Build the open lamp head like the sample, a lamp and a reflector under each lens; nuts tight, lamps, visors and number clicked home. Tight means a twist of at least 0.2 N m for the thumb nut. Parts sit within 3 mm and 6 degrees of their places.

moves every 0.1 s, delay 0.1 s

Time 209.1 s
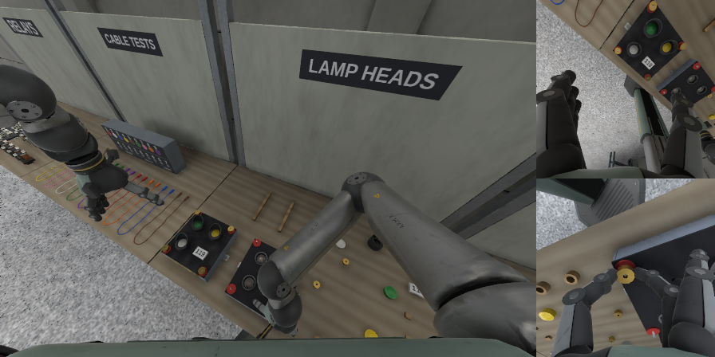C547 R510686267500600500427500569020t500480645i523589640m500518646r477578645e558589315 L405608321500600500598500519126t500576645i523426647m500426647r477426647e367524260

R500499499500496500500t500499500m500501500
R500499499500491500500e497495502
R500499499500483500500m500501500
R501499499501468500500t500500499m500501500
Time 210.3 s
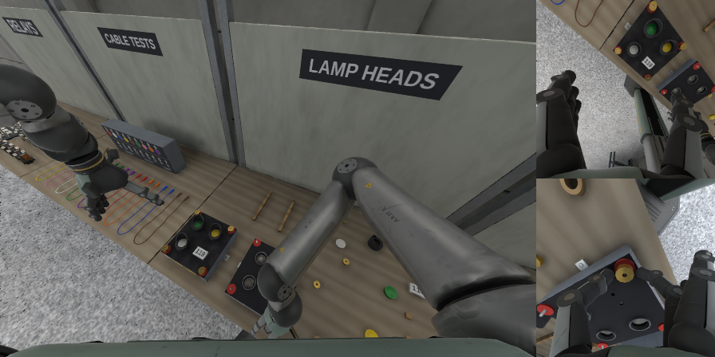C547 R510685267499600500434500425032t500474645i523595635m500523647r477591638e549577318 L405607321500600500598500519126t500576645i523426647m500426647r477426647e367524260

R502500499500446500500r500510492
R501499499500445500500i500506495e498496501
R501499499500445500500
R501500499500446500500e497497500
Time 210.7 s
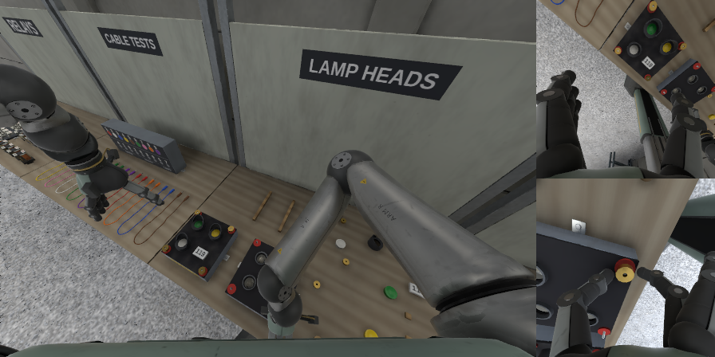C547 R510685267500600500509500400032t500474645i523602630m500524647r477600632e547574318 L406608321500600500598500519126t500576645i523426647m500426647r477426647e367524260

R501500499500446501500r500503498e503502499
R501500499500447501500
R501499499500446500500r500504496e501500500
R501499499500446500500r500502498e502501500
